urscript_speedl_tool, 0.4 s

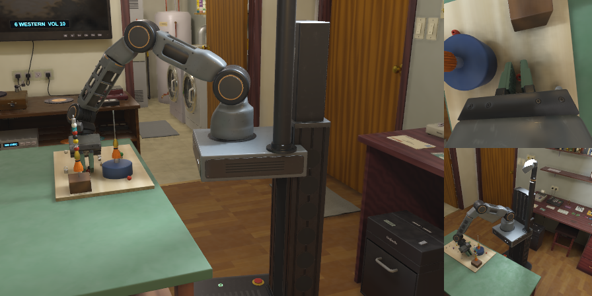R -424 481 1364, 22 74 -63, -94 -1 -34, 13. Base. Camera 516, 0 29 96, 100 0 0

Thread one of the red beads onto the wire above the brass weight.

speedl(in_tool([0.037, -0.001, -0.043, 0.00, 0.00, 0.00]), a=5)
rq_move(227)
set_base([0.000, 0.000, 0.000])
